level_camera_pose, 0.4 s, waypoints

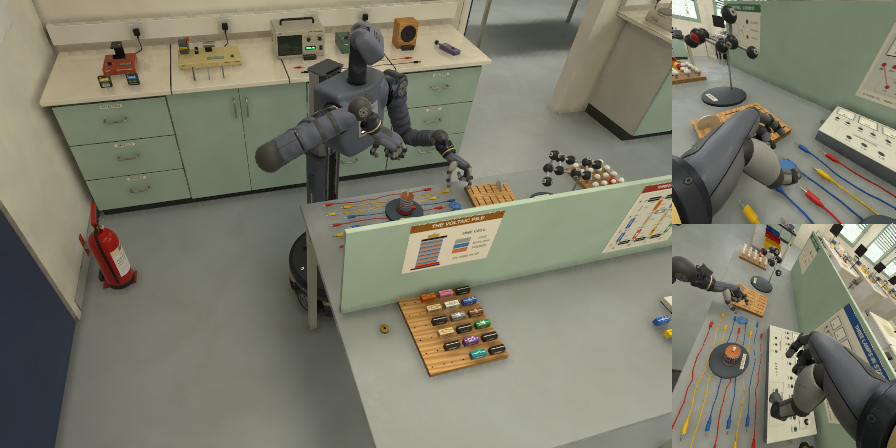R 203 889 1238, 1 99 11, 99 0 -13, 40, tips 15 9 116, 15 85 117, 7 43 74, -10 40 66, -22 39 60. L 535 1138 1405, -13 66 -74, -94 16 31, 39, tips 15 -10 124, 15 -84 125, 6 -44 75, -10 -40 66, -21 -39 60. Base. Camera 1238, 2 70 71, 100 -3 0
R551722559501599511599500487040t500500500i500500500m500500500r500500500l500500500 L634785601487566426406516531039t500500500i500500500m500500500r500500500l500500500 B500500500

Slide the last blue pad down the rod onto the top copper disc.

Ri500501501 L632796600491571430401501514039t500501500l501500500
